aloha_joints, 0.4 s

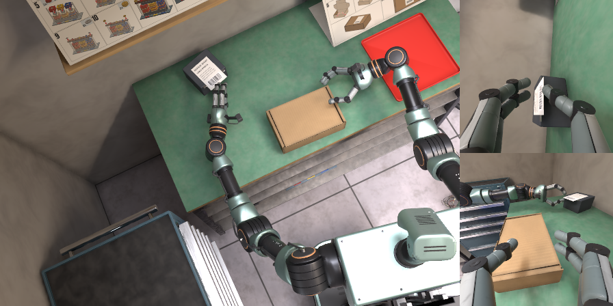R joints 49 -2 49 69 -94 9, 638 5 956, -5 94 -34, 100 4 -4, 58, tips 0 -39 145, 12 37 146, -12 37 147. L joints 27 22 62 97 -29 -73, 764 349 915, 94 -32 -10, -13 -7 -99, 18, tips 0 18 145, 12 -17 146, -12 -16 146. Torso joints 667. Base. Camera 9 281 2571, 30 6 -95, -23 -97 -13
[0.468, 0.383, 1.086, 1.690, -0.508, -1.266, 0.14, 0.000, 0.018, 0.145, 0.012, -0.017, 0.146, -0.012, -0.016, 0.146, 0.850, -0.040, 0.851, 1.199, -1.639, 0.151, 0.46, 0.000, -0.039, 0.145, 0.012, 0.037, 0.146, -0.012, 0.037, 0.147, 0.667, 0.000, 0.000, 0.000]

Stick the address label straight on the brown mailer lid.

[0.669, 0.356, 0.704, 1.920, -0.602, -1.612, 0.10, 0.000, 0.017, 0.145, 0.012, -0.016, 0.146, -0.012, -0.016, 0.146, 0.848, -0.040, 0.855, 1.199, -1.640, 0.153, 0.34, 0.000, -0.031, 0.145, 0.012, 0.029, 0.146, -0.012, 0.029, 0.147, 0.667, 0.000, 0.000, 0.000]
